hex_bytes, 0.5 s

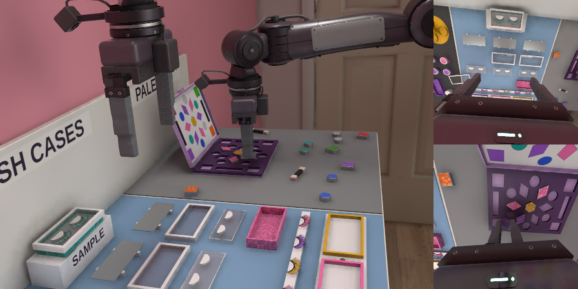R 42 347 899, 0 100 0, 14 0 99, 18. L -100 183 566, 0 100 0, 29 0 96, 110. Base. Camera 391, -2 35 94, 100 7 0

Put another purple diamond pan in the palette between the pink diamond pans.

AE4A0486F7FC800A08E40803804800800800800000800800800
